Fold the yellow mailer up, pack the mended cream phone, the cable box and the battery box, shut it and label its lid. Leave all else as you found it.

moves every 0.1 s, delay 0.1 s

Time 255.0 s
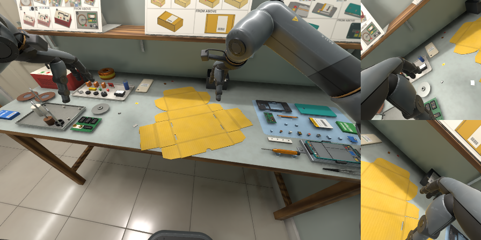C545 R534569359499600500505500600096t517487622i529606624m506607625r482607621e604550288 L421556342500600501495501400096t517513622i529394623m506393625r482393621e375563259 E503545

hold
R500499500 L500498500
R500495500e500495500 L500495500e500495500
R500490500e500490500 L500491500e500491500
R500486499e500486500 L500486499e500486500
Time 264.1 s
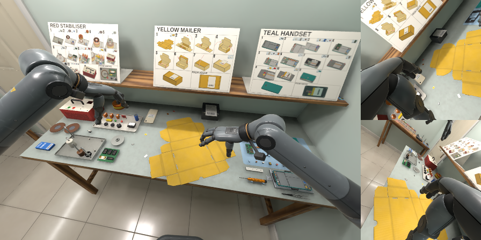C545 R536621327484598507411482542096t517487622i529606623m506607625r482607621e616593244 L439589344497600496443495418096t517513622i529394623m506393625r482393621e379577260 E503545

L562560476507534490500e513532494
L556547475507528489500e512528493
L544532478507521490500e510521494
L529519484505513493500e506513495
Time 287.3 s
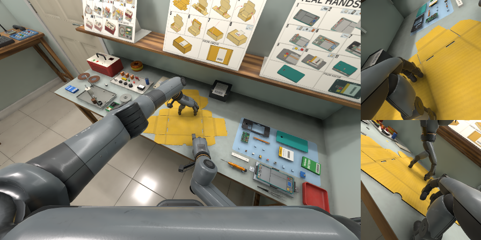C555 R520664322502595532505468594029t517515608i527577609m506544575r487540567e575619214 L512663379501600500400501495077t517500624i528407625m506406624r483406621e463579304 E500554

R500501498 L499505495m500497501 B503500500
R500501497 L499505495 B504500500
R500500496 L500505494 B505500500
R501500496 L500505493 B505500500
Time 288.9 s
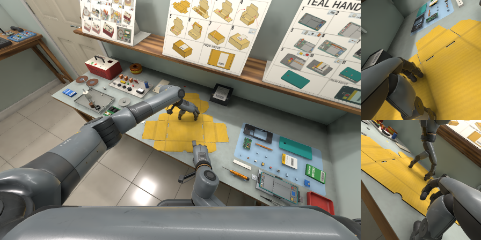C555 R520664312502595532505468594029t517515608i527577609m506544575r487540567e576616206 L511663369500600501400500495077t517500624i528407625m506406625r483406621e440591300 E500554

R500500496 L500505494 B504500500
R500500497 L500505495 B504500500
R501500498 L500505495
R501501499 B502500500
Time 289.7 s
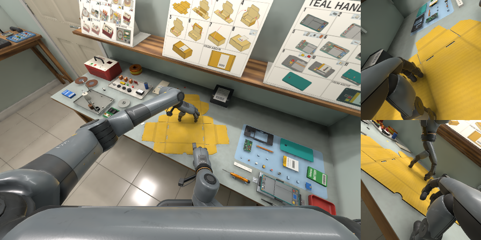C555 R520664310502595532505468594029t517515608i527577609m506544575r487540567e577615204 L511663367500600501400500495077t517500624i528407625m506406625r483406621e437592299 E500554

L500511498
L500513498
L500513498
L500513498m500496502
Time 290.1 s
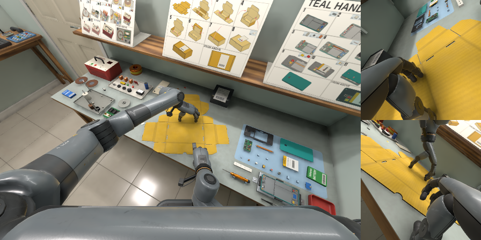C555 R520664310502595532505468594029t517515608i527577609m506544575r487540567e577615204 L512663367501600501400501495077t517501624i528407625m506406624r483406621e438592299 E500554

R501501502 Li500499500
hold
Lt500499500m500495502
R500501503499500500500 L499512499
R499502511495500500500 L499506502m500494502
R497503519491501500500 L499501507498501504500t500498500
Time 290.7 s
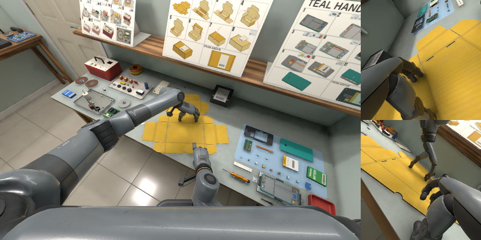C555 R520664310502595532505468595029t517515608i527577609m506544575r487540567e577615205 L512663367502600501400502495078t517502623i528406625m506407624r483406621e438592300 E500554

R496503522489501501500 L500501515498501504500t500499500
R496502520489500501500 L501503518498501504500
R497501512493500500500 L500503511t500501500
R499500504497500500500
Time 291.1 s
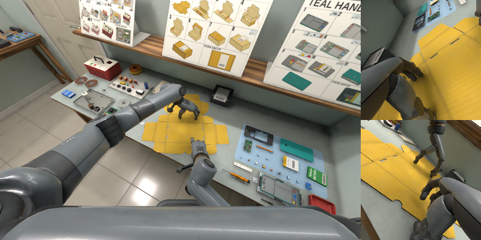C555 R519665317501598518506482598029t517515608i527577609m506544575r487540567e571620213 L512662371499600499400499496079t517500623i528406625m506402625r483406621e445589302 E500554

R499500501 L498504501500499502500m500501500
L498504501
Lm500503500
Lm500504500
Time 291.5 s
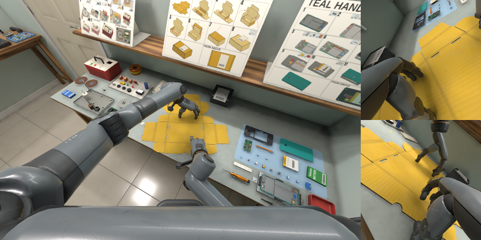C555 R518665318501599515506485599029t517515608i527577609m506544575r487540567e570620215 L512662372498600499400498496080t517501623i528406625m506401625r483406621e447588302 E500554

L498505501m500505500
L498508501m500505500
L498510501m500506500
L497512501m500506501
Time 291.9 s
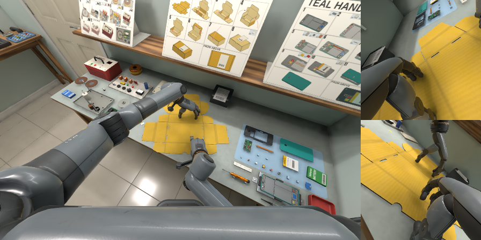C555 R518665318501599515506485599029t517515608i527577609m506544575r487540567e570620215 L512663372499600499400499497080t517501623i528406625m506403624r483406621e447588302 E500554

R501501501 L497513501
L496514501m500506502
L496515501m500506502
L496516501m500507502
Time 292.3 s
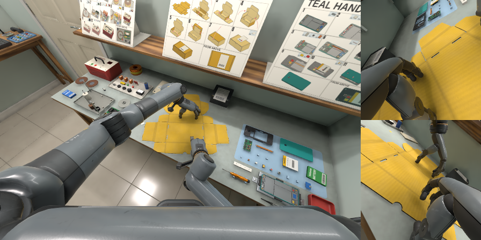C555 R518665318501599516506484599029t517515608i527577609m506544575r487540567e571620215 L513663373500600500400500497079t517501623i528407625m506404623r483406621e448588303 E500554

hold
Lm500507502
Lt500499500
hold
L495516501i500498500m500507502
R500503503 Lm500508503
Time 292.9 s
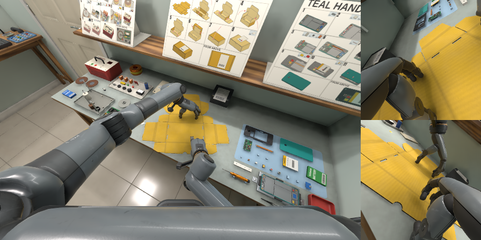C555 R518665318501599516506484599029t517515608i527577609m506544575r487540567e571620216 L513663373501600500400501497079t517501623i528407625m506405624r483406621e449588303 E500554

R500505503 L495517501
R500506503 Li500497500
R501507503 Lt499498501i500499500
R501507503
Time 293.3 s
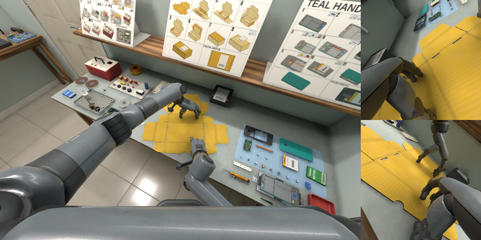C555 R518667319501599516506484599029t517515608i527577609m506544575r487540567e570620216 L514663374502600500400502497079t517501623i528405625m506407624r483406621e449588303 E500554

R500508503 Li500501500
R500502503 Li500501500
Lt500498500m500505503
hold
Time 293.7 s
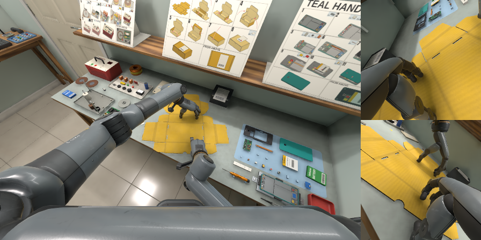C555 R518667319501599515506485599028t517516608i527577609m506544575r487540567e570620216 L514663374501600500400502497078t517501624i528406625m506407624r483406621e449588303 E500554

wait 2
Lt500498500m500504503
R500502505t501500500
R500502507
R500502509
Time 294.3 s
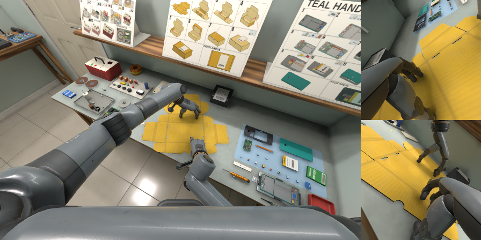C555 R518667319501599515506485599029t517515608i527577609m506544575r487540567e570621216 L514663374502600501400502497077t517500624i528406625m506406624r483406621e449588303 E500554

R501502509 Lm500504503
R501502509
R501502509
R500502509
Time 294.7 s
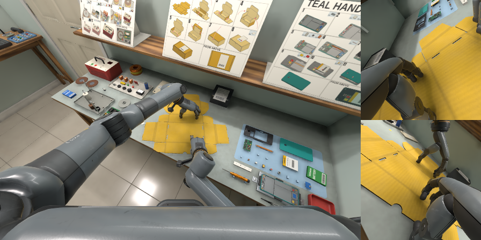C555 R518667321501599515506485599029t518515608i527577609m506544575r487540567e570621218 L513663374502600501400502497077t517500624i528406625m506406625r483406621e449588303 E500554

R501502511 Lm500504503
R500502504t500502500
R501503502
Rt499502499
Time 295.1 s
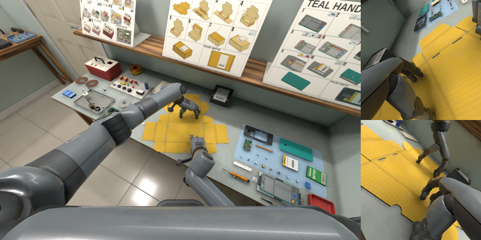C555 R518667322501599515506485599030t518514608i527577609m506544575r487540567e570621218 L513663374502600501400502497077t517500624i528406625m506406625r483406621e449588303 E500554

hold
Lt500501500m500504502
hold
Rt499502500
R501502506 Lm500503502
hold
R501502507
Rt498502499
R501502507
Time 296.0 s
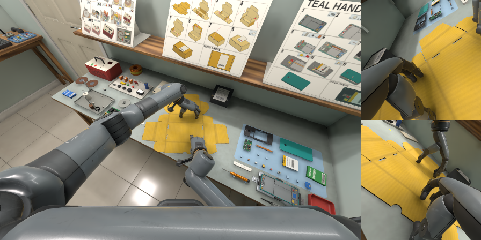C555 R518667322501599515506485599030t517514608i527577609m506544575r487540567e570621219 L513663374502600501400502497077t517500624i528406625m506406624r483406621e449588304 E500554

Lt500501500
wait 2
Rt499503499 Lt500501500
R502501506t499503498
R502499507499500500500 L494518500m500503502
R502496508498500500500t499504498 Lt501501499
R502493508498500500500 L494518500
R501492509497500500500
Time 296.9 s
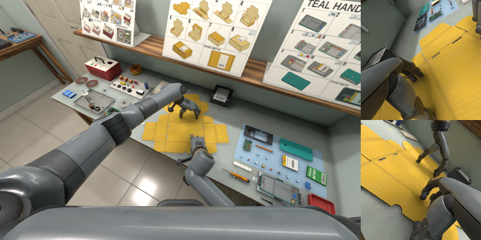C555 R518666322501599513506487599029t517515608i527577609m506544575r487540567e569621219 L513663374501600501400501496078t517500624i528406625m506406624r483406621e449588303 E500554

R501490510496500500500 Lt500501500
R501488511495500500500
R502487511495500500500 L495519499
R501486512495500500500t499504497
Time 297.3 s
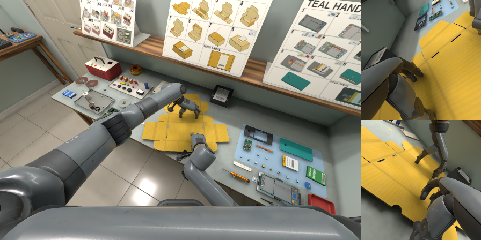C555 R518662323500600508506492600030t517514609i527577609m506544575r487540567e568622222 L513663374502600501400502496079t517501623i528406625m506405624r483406621e449588304 E500554

R501485513494500500500 Lm500503503
R502484515494500501500 Lt500500501i500501500
R502484516493500501500t499505497 L494519499
R502484516493499500500
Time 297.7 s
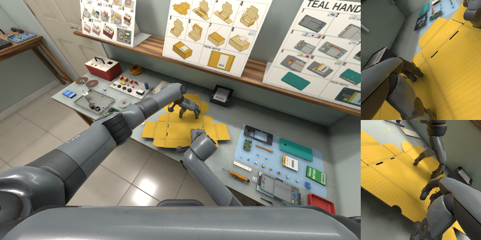C555 R519655324500600499506501600030t517514609i527577609m506544575r487540567e565624227 L513663375502600501400502496079t517501623i528406625m506406624r483406621e449588304 E500554

R502486517494499500500t499505496
R502487517494500500500 Lm500503502
R502488516494500500500 Lt500495501i500503501m500503501
R502491515495500500500 Lt500489501i500507501m500505501
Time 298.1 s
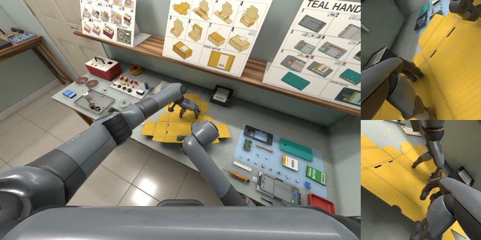C555 R519648327499599490506511599029t517515608i527577609m506544575r487540567e561625236 L513663375501600501400501496078t517500624i528407625m506405624r483406621e449588304 E500554

R502495514497500500500 Lt501484501i499509501m500506501
R501500511 Lt501480500i499513500m500508500
R501503509499500500500 Lt501478500i499514501
Rt500503498 Lt501481500
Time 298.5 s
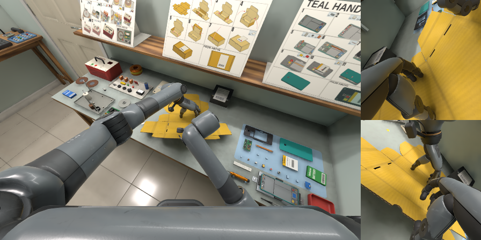C555 R519644329499599485506515599028t517516607i527577609m506544575r487540567e559625241 L513663375500600501400500495074t516497625i528407625m506405624r483406621e450588304 E500554

Lt501487500i499510501m500504501
R504509502503500500500e512500492 Lt501496500i500506501m500500501
R507517491509500499500e525498472 L495519499t501500500i500505501m500499501
R508523485513500499500t499502498e527495459 Lt501502499i500504500m500498501
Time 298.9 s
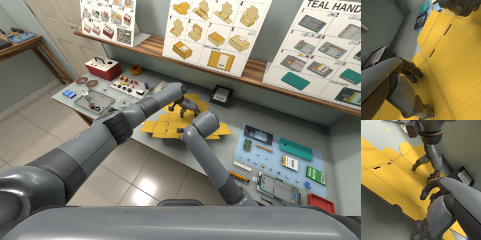C555 R519645329499599486506514599028t518516607i527577609m506544575r487540567e561625239 L513663374499600500400499495067t516492625i528406625m506410624r483406621e450587304 E500554

R504525485515500500500t499499500 Lt501504499i500503500
R501524485516500500500t500496501 Li500502500m500497501
R500523485516499500500t500496502 L494517499t500504500i500501500
R499524488516499500500 Lt500505500
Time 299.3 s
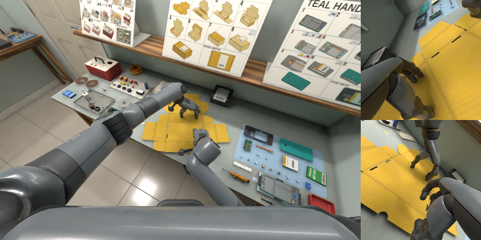C555 R521654321501600509507491599026t517518607i527577609m506544575r487540567e570622221 L513663374500600500400500496068t517493624i528407625m506410624r483406621e450587303 E500554

R500527493517500499500
R500523496513500500500 Lt500506500
R499513499 Li500501500m500496501
hold
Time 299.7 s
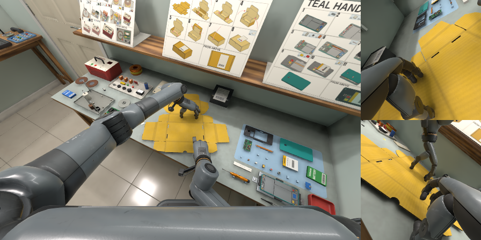C555 R521663317502595532506468595029t517515608i527577609m506544575r487540567e574618209 L513663374500600500400500496069t517494624i528406624m506410623r483406621e449588303 E500554

hold
Li500501501
hold
hold
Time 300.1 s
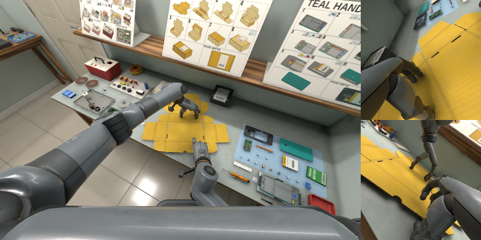C555 R521664317502595532506467594029t517515608i527577609m506544575r487540567e574617209 L513663374500600500400500496072t517496624i528406624m506409623r483406621e449588303 E500554

R500502505
Lt500503499
hold
hold
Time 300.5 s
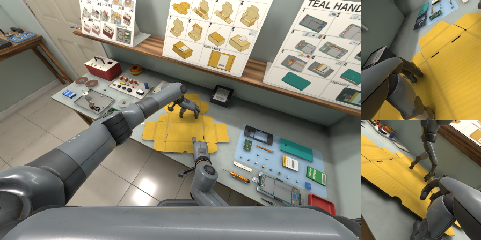C555 R521664318502595532506468594029t517515608i527577609m506544575r487540567e574618209 L513663374500600499400500496073t516496624i528406625m506409623r483406621e449588303 E500554

hold
R500503505495500500500
R499504507490499500500
R497504508488499500500
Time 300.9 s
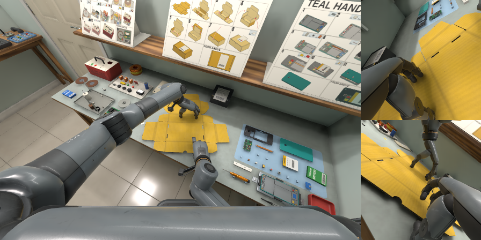C555 R520665318502596528506472596029t517515608i527577609m506544575r487540567e573618210 L513663374501600500400501496073t516497623i528405625m506409623r483406621e449588303 E500554

R497504507489500500500
R499502505493500500500
R500501503
hold
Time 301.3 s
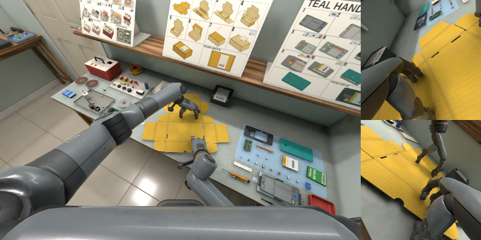C555 R519666319501599516505484599029t517515608i527577609m506544575r487540567e571620215 L513663374501600500400501496073t516497623i528405625m506409623r483406621e449588303 E500554

hold
R500503503
R500505503
R501507503
R501507503
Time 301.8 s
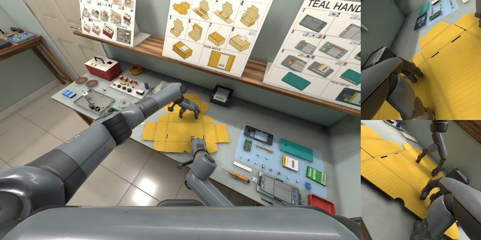C555 R519666319501599516505484599029t517515608i527577609m506544575r487540567e571620216 L513663374501600500400501496073t516497623i528405625m506409623r483406621e449588303 E500554

R501508502
R501501502
R501501503
hold
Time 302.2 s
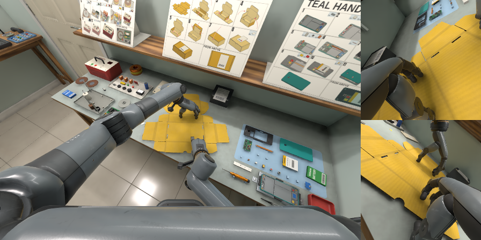C555 R519667319501599515505485599028t517516608i527577609m506544575r487540567e571620216 L513663374501600500400501496074t516497623i528405625m506409623r483406621e449588303 E500554

hold
hold
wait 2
R501502506
R501502508
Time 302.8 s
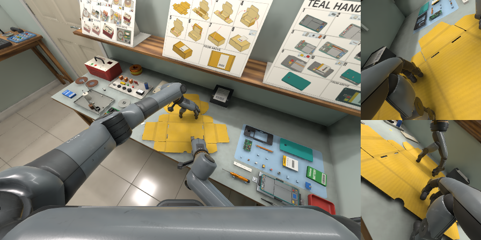C555 R519667320501599516505484599029t517515608i527577609m506544575r487540567e571620216 L513663374501600500400501496074t516497623i528405625m506409623r483406621e449588303 E500554

R501502509
R501502508
R500502508
R501502509t501501499
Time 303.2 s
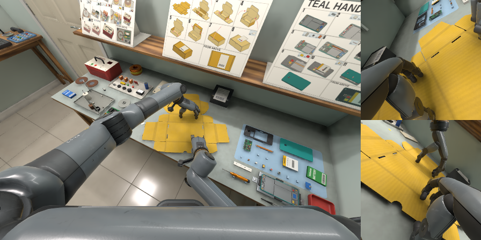C555 R519667322501599516505484599030t517514608i527577609m506544575r487540567e570621218 L513663374501600500400501496074t516497623i528405625m506409623r483406621e449588303 E500554

R501502511
R500502502 L497517499
Rt500503499
hold
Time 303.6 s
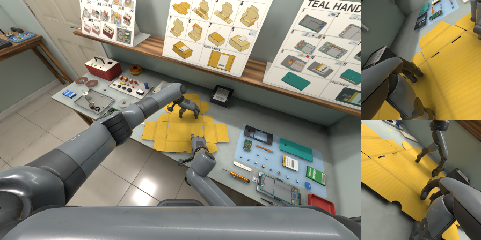C555 R520667322501599516505484599029t518515608i527577609m506544575r487540567e570621218 L513663374501600500400501496075t516498623i528405625m506408623r483406621e450588303 E500554

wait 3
R501501505t499502499
L496518498
R501501506i500501500
hold
R501501507
hold
hold
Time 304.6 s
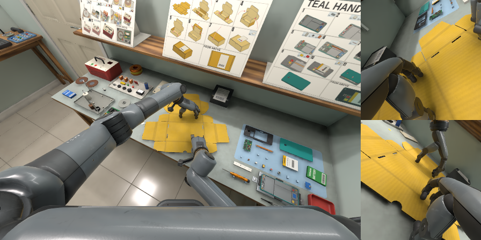C555 R519667322501599516505484599029t518515608i527578609m506544575r487540567e570621218 L513663374501600500400501495075t516498623i528405625m506408623r483406621e450588304 E500554

hold
R500500506
R500498506499500500500
R500496506498500500500
R500495508497500500500i500499500
R501493508497500500500
